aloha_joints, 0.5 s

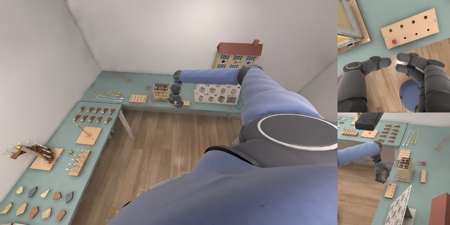R joints 58 55 -82 89 -65 -30 -94, 764 -472 55, 18 -13 -97, -83 -55 -8, 10, tips 0 -17 159, 15 16 160, -15 15 160. Torso joints 926. Base. Camera 122 -45 934, 53 -29 -79, -49 -87 0
[1.019, 0.954, -1.433, 1.561, -1.138, -0.517, -1.649, 0.07, 0.000, -0.017, 0.159, 0.015, 0.016, 0.160, -0.015, 0.015, 0.160, 0.926, 0.000, 0.000, 0.000]

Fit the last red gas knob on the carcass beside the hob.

[1.049, 0.886, -1.408, 1.270, -1.218, -0.260, -1.794, 0.07, 0.000, -0.017, 0.159, 0.015, 0.015, 0.160, -0.015, 0.015, 0.160, 0.926, 0.000, 0.000, 0.000]
